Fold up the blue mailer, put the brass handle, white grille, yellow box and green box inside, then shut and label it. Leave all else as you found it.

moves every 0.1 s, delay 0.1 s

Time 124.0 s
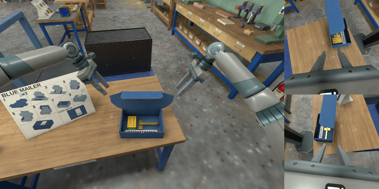C547 R551631380453588495502506600050e619597310 L450631381547588495500495400050e372564313 E500546

R500499500502499500500
hold
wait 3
R500499498 L500498498
hold
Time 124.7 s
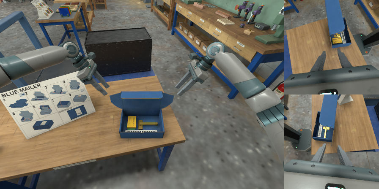C547 R551631380453588496501505600050e619597310 L450631381547588495500495400050e372563313 E500546

R500499498
L500499498
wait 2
R489516499501499500490 L508516497502500500490
R479533499503499500480 L516533496503499500480
R474543498 L521543495e511520506
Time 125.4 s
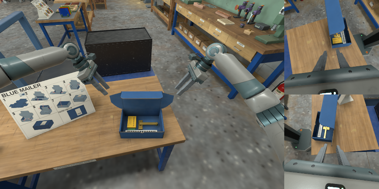C547 R548635380453588497500504600030e618599310 L452635380547588496500496400030e372566313 E500546

R476541499502499500486 L520541496502499500486
R484528499 L515528498
R491515498501500500484 L509515497501500500484
R497505497501502500500 L504505497501498500500
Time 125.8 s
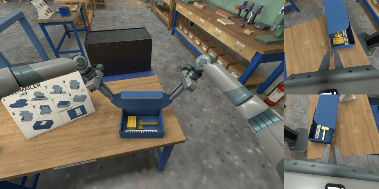C547 R542645380453588498499502600002e615605309 L457645380547588498500498400002e375570314 E500546

R498502495500506500500 L502502495500494500500
R497502491500517499500 L503502491500483500500
R496502486499529499500 L504502486499471501500
R494502482500537499500 L506502483499464501500
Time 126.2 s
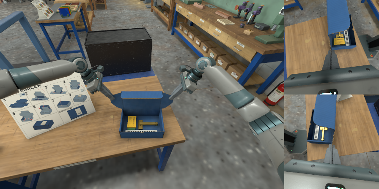C547 R542645379454588506515502599002e617607305 L457645378546588506516499401002e371569311 E500546

R492502481499539499500 L508502481499461501500
R490502482499539499500 L510502481499461500500e492509490
R489502483498539499500 L512502483499460500500e500526493
R487502484498541499500 L514502484498459500500e507539496
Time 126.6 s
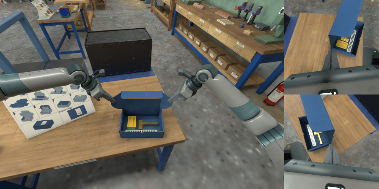C547 R540645374461588526556500583002e621613298 L459645373539588526557500418002e366571307 E500546

R485502485498542499500 L515502486498458500500e516539504
R483502487498543499500 L517502487498457500500
R482502489498544499500 L518502489498456500500
R481502491498544500500 L520502492498456500500
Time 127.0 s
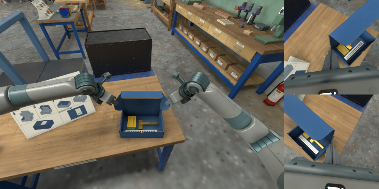C547 R535645370478589541588500547002e613621298 L464645369522589541589500453002e372582309 E500546

R480503493499544500500 L520502494499456500500
R482505492503539500500 L518505493503461500500
R486509487510531501500 L514509488510470499500
R491515481518520502500 L509514482518480498500e522533499
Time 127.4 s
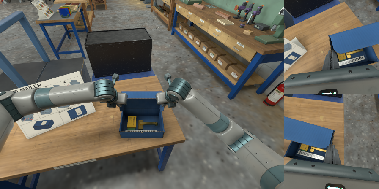C547 R530646367498586550600499504002e597628300 L470646367501586550600501496002e386591316 E500546

R496520475525511502500 L505519476526489498500e510539487
R499524473530504501500 L502523474530495499500
R500527474532501500500e526527438 L501526474532498499500
R501529476533500500500e525524436 L500528476533499499500
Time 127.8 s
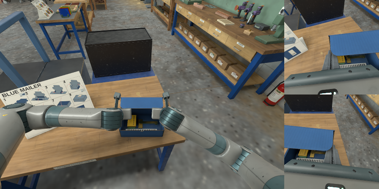C547 R528652361502565576600502496002e602638283 L471652360497565576600499505002e389604311 E500546

R501530478533500500500e520521437 L500529478533500500500
R501530479533500500500e514518441 L500530480533500500500
R501530482533499499500e507515449 L499530482533501501500
R500526485527499498510 L499525485528501501500
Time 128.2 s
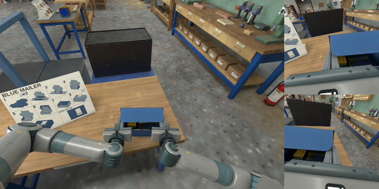C547 R529662355502533594600504496002e607645264 L471662355497533594600497504002e392620301 E500546

R500517489518499498507 L499516489
hold
hold
R499500496501500500512
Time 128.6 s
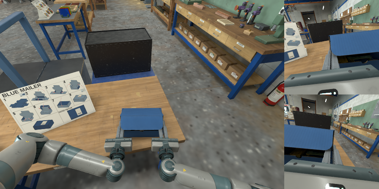C547 R529666353502518598600502498008e607646258 L471666352497518598600498503002e394625297 E500546

R499499492
R503497483499499500500
R509494470498498500500
R521493469494495500500e537482486
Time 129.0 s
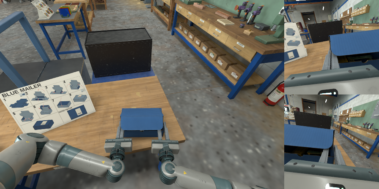C547 R530665348501518598600502499020e609646255 L471666352498518598600498503002e394625297 E500546

R536494478489491500500e559464494
R543492494483486498512e571447510
R539488506479483495500e571435526
R529483511475481493522
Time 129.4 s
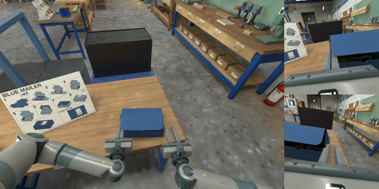C547 R541663345489534594599501511032e629633257 L471666352497518598600498503002e394625297 E500546

R520480513474480491500
R515478512474479490500
R510477511475478489515
R503475509476477487500
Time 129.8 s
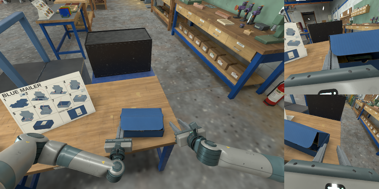C547 R547658349475560576594497533059e643610270 L471666352497518598600498503002e394625297 E500546

R495473507477474485516
R483470503479470482500
R472468500482466479517
R464467497484463477500
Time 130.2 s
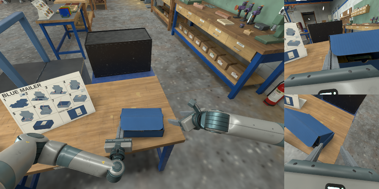C547 R543649351469580551578491561092e644592287 L471666352497518598600498503002e394625296 E500546

R459467495485462476512e456454577
R455473494486464476500e444460577
R451481492487466477507
R445491489488469478500
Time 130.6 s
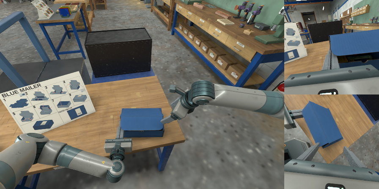C547 R530641349476593527545486588111e628579311 L471666352497518598600498503002e394625296 E500546

R441499488490471479507
R438505487491473480500
R439510487493475481500
R450518491494481485500
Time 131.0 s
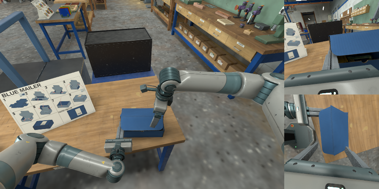C547 R513641346490599512516490598118e608576325 L471666352498518598600498503002e394625296 E500546

R462527495496487490500 L500499499501500499510
R476536499498493494500 L500499499501500499507
R485540501500496498503 L501499498501500499508
R492531501 L501498495
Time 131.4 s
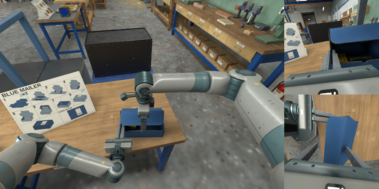C547 R501652345501600507500493600121e585579333 L471666352498517598600497503020e394625296 E500546

L500497490500501500500
L495495477498502500500
L486494467496503500500e475501478
L470494471492507500500
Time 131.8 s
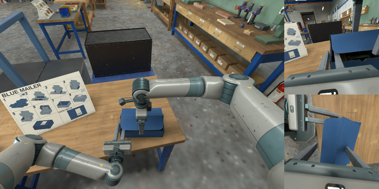C547 R500656345500600508499492600121e584582332 L469665346499519598600497501020e391626293 E500546

R500501498499500500500 L456496482489509499500
L462497492491508499500
L477498497
hold
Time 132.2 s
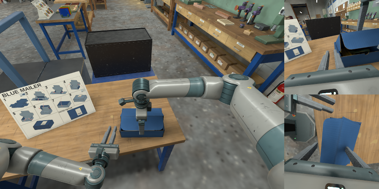C547 R500657346501600508499492600121e584582333 L459665342508529595600496493020e375617287 E500546

hold
hold
hold
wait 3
L501500500
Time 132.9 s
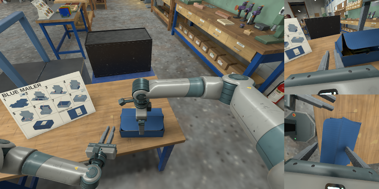C547 R500657346500600508499492600121e584582333 L458664342508529595600496493020e373616286 E500546

hold
hold
hold
R502502505502500500479 L481499491500501506500e485488494
R502504512505499500460 L460500482500502511500e470478484
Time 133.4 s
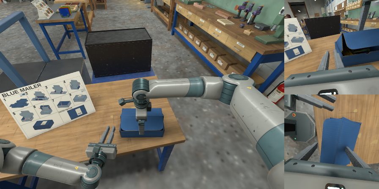C547 R500657346500600508499492600119e584582333 L457665342508529595600497493020e372616286 E500546

R502505516508499500460 L442501475499502515500e459470475
R501505515509500501471 L436501472499502516503e456467470
R501505513509500501500 L434501471499502517500e457465467
R501505511509500501500 L435500472500502517500e460464466
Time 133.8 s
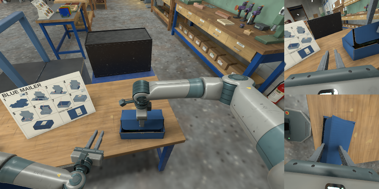C547 R500658350500599516499484599060e584583333 L440665335506531595599512490023e363609280 E500546

R502509507510500500500 L435500472500502517500e462462464
R502512502511500500500 L435500472499502517500e465461463
R502514497511500500500e499509498 L434501472499502518500e467462456
R502515494510500500511 L434501472499502518500e470463452
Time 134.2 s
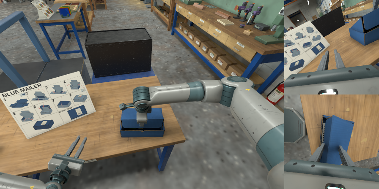C547 R500661353500596527498473596061e585584332 L419666326502533594595530488023e350597268 E500546

R502514491502501500500 L434501472499502518500e473462454
R501514488494501500516 L435500472499502517500
R502515486486500500500 L435500472500502517500
R501516485482500500500 L435500471500502517500
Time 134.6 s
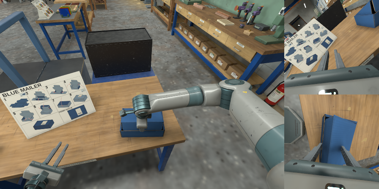C547 R500665350500596529499471596082e584587332 L398666318498534594587548485023e341584254 E500546

R501514487482500500500 L434500471500502517500
R501512490483500500500 L434500471499502517503
R501510494485500500500 L434500471499502517500
R501509495487500500503 L435500472499502518500
